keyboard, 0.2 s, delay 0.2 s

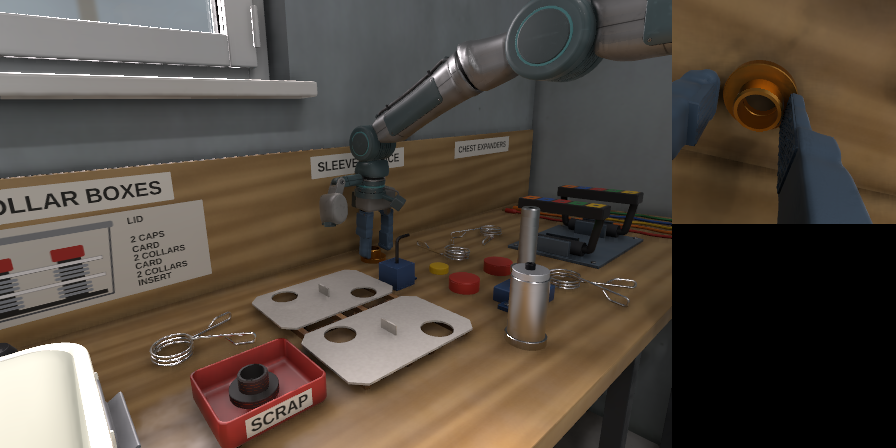R 59 293 863, -7 99 8, -80 -1 -60, 49. Camera 1099, -1 25 97, 100 4 0

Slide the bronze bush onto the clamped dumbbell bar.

> s1 x40
